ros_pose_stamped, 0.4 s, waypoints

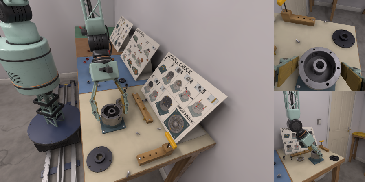R -245 -732 927, -46 -38 -80, -63 78 0, 118. Base. Camera -640 -920 1419, 77 15 -62, 27 -96 9
pose: {position: {x: -0.2451, y: -0.7321, z: 0.9272}, orientation: {x: 0.317, y: -0.895, z: 0.106, w: 0.294}}
gripper: {position: 0.1184}
base: {forward: 0.0000, left: 0.0000, turn_left: 0.000}

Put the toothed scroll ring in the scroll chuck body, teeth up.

pose: {position: {x: -0.2415, y: -0.7314, z: 0.9707}, orientation: {x: 0.317, y: -0.896, z: 0.106, w: 0.294}}
base: {forward: 0.0001, left: 0.0001, turn_left: 0.000}
